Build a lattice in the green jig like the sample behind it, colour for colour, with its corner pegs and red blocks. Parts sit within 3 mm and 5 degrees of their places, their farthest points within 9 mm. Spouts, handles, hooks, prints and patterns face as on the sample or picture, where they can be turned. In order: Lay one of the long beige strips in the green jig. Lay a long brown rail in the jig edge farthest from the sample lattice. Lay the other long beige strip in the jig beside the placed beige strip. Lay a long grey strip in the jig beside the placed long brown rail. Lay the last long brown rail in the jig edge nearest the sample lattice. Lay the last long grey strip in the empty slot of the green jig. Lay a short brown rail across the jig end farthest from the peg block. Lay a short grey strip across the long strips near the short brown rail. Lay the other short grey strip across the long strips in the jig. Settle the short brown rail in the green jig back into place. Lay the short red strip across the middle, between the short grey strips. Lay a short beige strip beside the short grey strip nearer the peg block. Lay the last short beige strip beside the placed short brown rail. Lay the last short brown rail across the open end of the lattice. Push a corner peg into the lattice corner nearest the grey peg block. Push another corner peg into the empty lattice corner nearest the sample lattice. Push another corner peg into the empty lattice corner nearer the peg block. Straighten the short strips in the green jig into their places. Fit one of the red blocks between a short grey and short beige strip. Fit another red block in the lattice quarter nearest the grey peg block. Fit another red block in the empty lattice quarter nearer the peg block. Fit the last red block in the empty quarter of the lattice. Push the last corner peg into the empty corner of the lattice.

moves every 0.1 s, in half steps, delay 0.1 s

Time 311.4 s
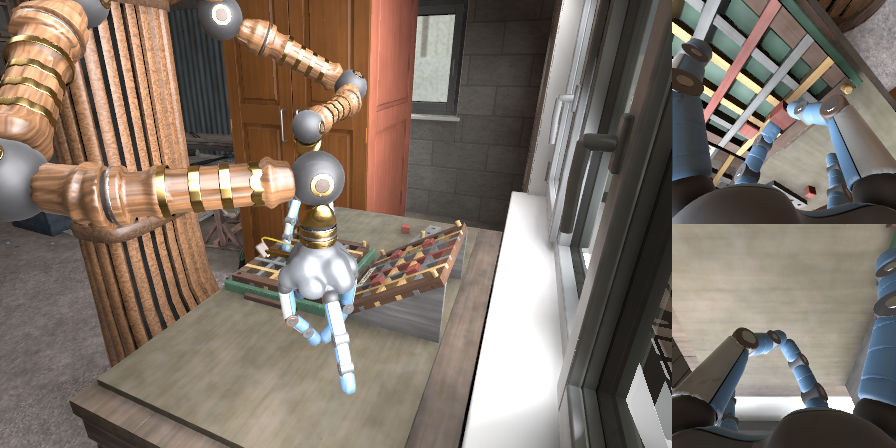C523 R492611391500600500594500533000t500491678i631500669m500507678r369500669e388536377 L480609502499600500412500548020t500519678i616500677m500480678r384500677e512520601

L480516498499494502500
hold
L499500502
hold
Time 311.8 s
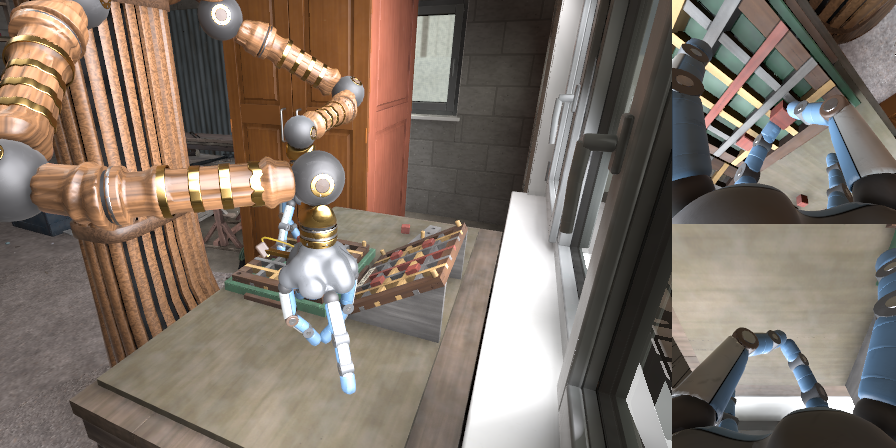C523 R492611391500600500594500533000t500491678i631500669m500507678r369500669e388536377 L477612501499600500410499544020t500519678i616500677m500480678r384500677e510525599

hold
L499500502
L500502500
L500504500
L499506502
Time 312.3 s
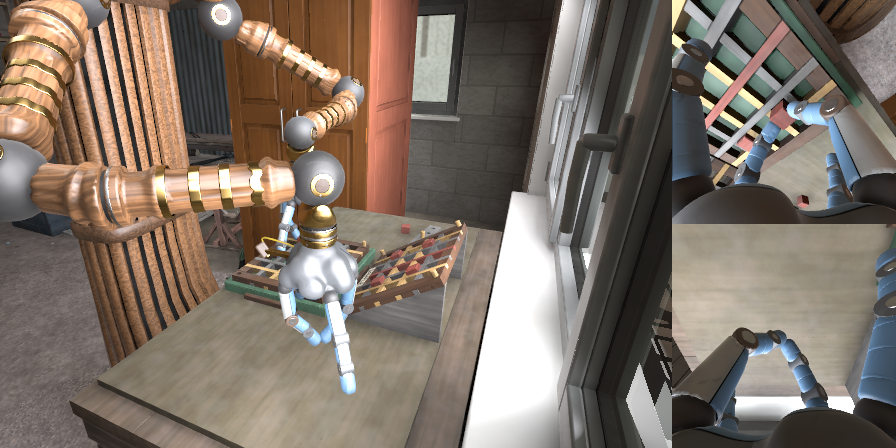C523 R492611391500600500594500533000t500491678i631500669m500507678r369500669e388536377 L477612501499600500410499544020t500519678i616500677m500480678r384500677e510525598

L498508504
L500508504
L500508504
L500508504
